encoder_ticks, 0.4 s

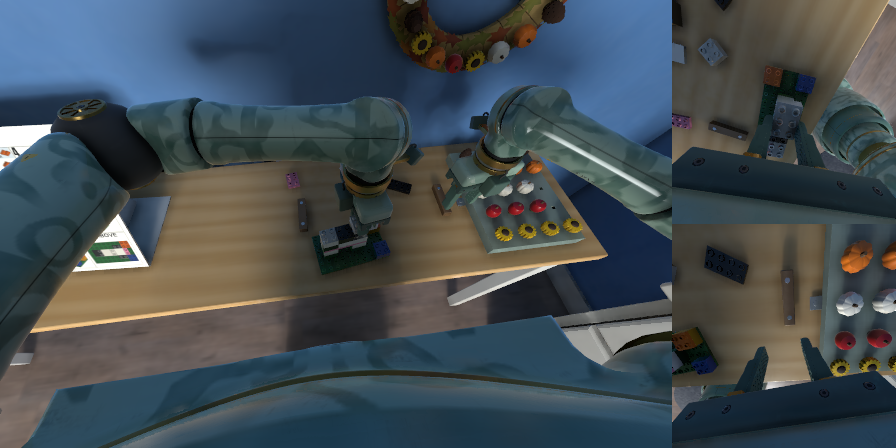R joints 48 61 -44 120 110 -121 81, 421 -313 92, 0 0 -100, 15 -99 0, 46. L joints 91 -1 -91 97 114 -109 52, 383 -84 121, 0 -1 -100, -99 -15 0, 30. Torso joints 254. Base. Camera 166 -9 530, 47 -6 -88, -13 -99 0
2593,2747,1546,3417,3299,671,2964,46,3078,2037,1010,3154,3349,805,2641,30,254,0,0,2048

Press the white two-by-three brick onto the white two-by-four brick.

2593,2747,1546,3417,3299,670,2965,47,3051,2035,999,3142,3313,817,2624,21,254,0,0,2048
